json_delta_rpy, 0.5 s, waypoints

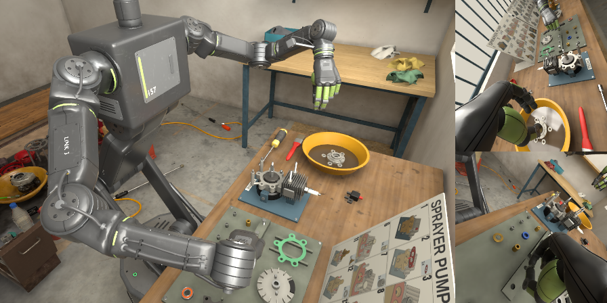R 485 -259 863, -2 5 -100, -27 96 5, 0, tips 18 36 106, 19 54 108, 7 45 62, -10 43 56, -22 42 51. L 494 281 1032, 2 -1 -100, -48 87 -1, 26, tips 15 -26 124, 23 -67 125, 6 -67 125, -10 -40 66, -21 -39 60. Base. Camera 662 -599 1476, -40 69 -60, 87 49 -2

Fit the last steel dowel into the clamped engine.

{"right": {"position": {"x": -6.1, "y": 85.2, "z": 25.1}, "rotation": {"roll": -0.3, "pitch": -0.1, "yaw": -40.0}, "thumb": {"thumb_x": 0.3, "thumb_y": 4.2, "thumb_z": -1.8}, "index": {"index_x": 1.0, "index_y": -4.9, "index_z": -2.8}, "middle": {"middle_x": 0.0, "middle_y": 0.0, "middle_z": -0.1}, "ring": {"ring_x": -0.1, "ring_y": 0.4, "ring_z": -0.2}, "little": {"little_x": 0.4, "little_y": 0.0, "little_z": 0.0}}, "left": {"position": {"x": -0.5, "y": 0.0, "z": 0.4}, "thumb": {"thumb_x": -0.1, "thumb_y": 0.5, "thumb_z": 0.5}, "index": {"index_x": 0.0, "index_y": -0.3, "index_z": 0.0}, "middle": {"middle_x": 0.0, "middle_y": -0.6, "middle_z": 0.0}, "ring": {"ring_x": -0.1, "ring_y": -0.2, "ring_z": -0.7}, "little": {"little_x": 0.3, "little_y": 0.0, "little_z": 0.2}}}
